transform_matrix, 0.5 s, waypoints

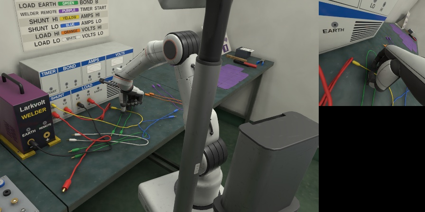R 685 35 5, 4 5 -100, 72 -70 0, 3, tips 24 49 155, 26 85 156, 9 62 106, -14 57 94, -30 55 85. Base. Camera -440 486 717, 75 -44 -49, -47 -88 8
matrix: 0.695 0.718 0.043 0.685 0.716 -0.696 0.052 0.035 0.067 -0.005 -0.998 0.005; gripper: 0.003; thumb: 0.024 0.049 0.155; index: 0.026 0.085 0.156; middle: 0.009 0.062 0.106; ring: -0.014 0.057 0.094; little: -0.030 0.055 0.085
base: 0.000 0.000 0.000

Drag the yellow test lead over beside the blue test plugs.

matrix: 0.695 0.718 0.049 0.683 0.716 -0.696 0.054 0.032 0.073 -0.002 -0.997 -0.005; thumb: 0.024 0.049 0.154; middle: 0.009 0.061 0.106; ring: -0.014 0.057 0.095
